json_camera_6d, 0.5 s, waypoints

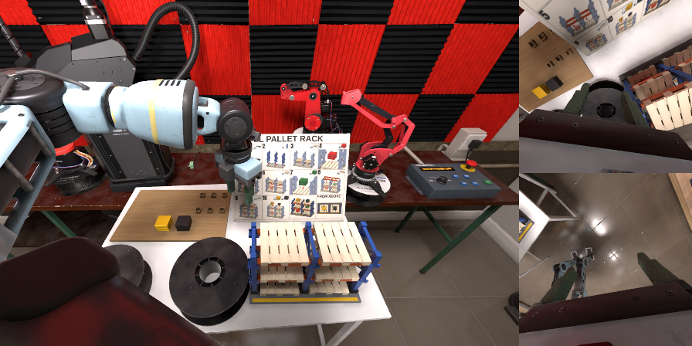R 471 257 138, 0 77 64, 89 29 -35, 110. L -52 55 542, -1 77 63, 74 43 -51, 56. Base. Head 27 40. Camera 598, 0 -77 -64
{"right": {"position": [0.471, 0.257, 0.138], "rotation": [0.452, -0.574, 0.683, 0.892, 0.287, -0.350], "gripper": 0.110}, "left": {"position": [-0.052, 0.055, 0.542], "rotation": [0.669, -0.467, 0.579, 0.744, 0.428, -0.514], "gripper": 0.056}, "base": [0.000, 0.000, 0.000], "head": [0.470, 0.699]}

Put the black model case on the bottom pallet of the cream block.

{"right": {"position": [0.472, 0.257, 0.138], "rotation": [0.453, -0.574, 0.682, 0.892, 0.287, -0.351], "gripper": 0.110}, "left": {"position": [-0.213, 0.102, 0.627], "rotation": [0.145, -0.619, 0.772, 0.989, 0.095, -0.110], "gripper": 0.056}, "base": [0.000, 0.000, 0.001], "head": [0.470, 0.699]}
